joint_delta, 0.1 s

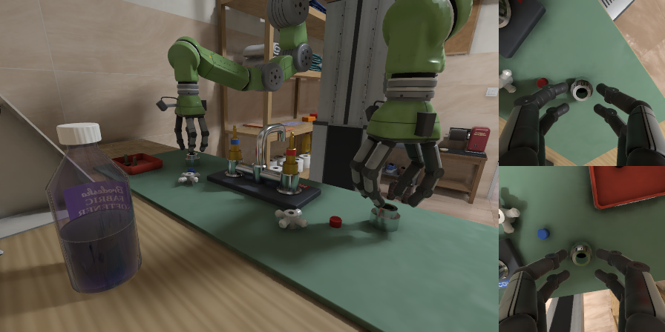R joints 9 -19 72 52 131 133 -137, 480 -262 68, 0 0 -100, -19 -98 0, 40, tips 18 -28 146, 18 28 146, -18 28 146, -18 -28 146. L joints 10 -16 68 54 130 135 75, 486 270 67, 0 0 -100, -71 71 0, 41, tips 18 29 146, 18 -29 147, -18 -28 146, -18 28 146. Torso joints 819. Base. Camera 911 328 228, -73 -62 -30, -65 76 0

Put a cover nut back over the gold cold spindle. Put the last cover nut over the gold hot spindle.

R500507477504514478515501t500500500i500500500m500500500r500500500 L499504479506513481513501t500499500i500500500m500500500r500500500 B500500500
